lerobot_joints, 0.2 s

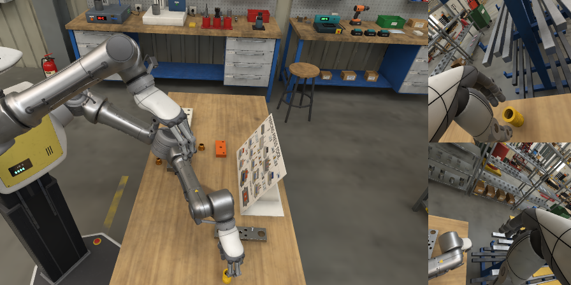R joints 121 22 -68 51 -100 92 -126, 659 128 572, 0 0 -100, 100 0 0, 104, tips 9 -10 133, 25 112 135, 7 113 135, -11 113 131. L joints 61 32 -54 61 64 -52 5, 837 161 87, -2 -1 -100, -85 53 1, 43, tips 14 -21 134, 26 -80 136, 7 -80 135, -11 -44 71. Torso joints 833. Base. Camera 1037 -304 1031, -39 67 -63, 85 53 3
{"right_j1.pos": 120.9, "right_j2.pos": 22.5, "right_j3.pos": -67.9, "right_j4.pos": 50.5, "right_j5.pos": -99.6, "right_j6.pos": 92.1, "right_j7.pos": -126.5, "right_grip.pos": 100, "right_thumb_x.pos": 8.8, "right_thumb_y.pos": -10.0, "right_thumb_z.pos": 133.1, "right_index_x.pos": 24.9, "right_index_y.pos": 112.2, "right_index_z.pos": 134.9, "right_middle_x.pos": 6.5, "right_middle_y.pos": 112.7, "right_middle_z.pos": 135.3, "right_ring_x.pos": -11.4, "right_ring_y.pos": 113.1, "right_ring_z.pos": 131.3, "left_j1.pos": 61.5, "left_j2.pos": 31.6, "left_j3.pos": -54.2, "left_j4.pos": 61.4, "left_j5.pos": 63.8, "left_j6.pos": -51.8, "left_j7.pos": 5.3, "left_grip.pos": 42, "left_thumb_x.pos": 13.7, "left_thumb_y.pos": -21.0, "left_thumb_z.pos": 134.5, "left_index_x.pos": 25.5, "left_index_y.pos": -80.1, "left_index_z.pos": 135.8, "left_middle_x.pos": 7.3, "left_middle_y.pos": -80.5, "left_middle_z.pos": 135.3, "left_ring_x.pos": -10.6, "left_ring_y.pos": -43.6, "left_ring_z.pos": 71.1, "t1.pos": 833.4, "forward.pos": 0.0, "left.pos": 0.0, "turn_left.pos": 0.0}

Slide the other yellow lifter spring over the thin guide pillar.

{"right_j1.pos": 121.0, "right_j2.pos": 22.4, "right_j3.pos": -67.9, "right_j4.pos": 50.5, "right_j5.pos": -99.6, "right_j6.pos": 92.2, "right_j7.pos": -126.4, "right_grip.pos": 100, "right_thumb_x.pos": 8.8, "right_thumb_y.pos": -9.9, "right_thumb_z.pos": 133.1, "right_index_x.pos": 24.9, "right_index_y.pos": 112.2, "right_index_z.pos": 134.9, "right_middle_x.pos": 6.5, "right_middle_y.pos": 112.7, "right_middle_z.pos": 135.4, "right_ring_x.pos": -11.4, "right_ring_y.pos": 113.1, "right_ring_z.pos": 131.4, "left_j1.pos": 62.2, "left_j2.pos": 29.8, "left_j3.pos": -54.7, "left_j4.pos": 59.0, "left_j5.pos": 61.2, "left_j6.pos": -50.8, "left_j7.pos": 8.0, "left_grip.pos": 42, "left_thumb_x.pos": 13.2, "left_thumb_y.pos": -21.2, "left_thumb_z.pos": 134.5, "left_index_x.pos": 25.5, "left_index_y.pos": -80.9, "left_index_z.pos": 135.7, "left_middle_x.pos": 7.3, "left_middle_y.pos": -80.5, "left_middle_z.pos": 135.2, "left_ring_x.pos": -10.6, "left_ring_y.pos": -43.5, "left_ring_z.pos": 70.5, "t1.pos": 833.4, "forward.pos": 0.0, "left.pos": 0.0, "turn_left.pos": 0.0}
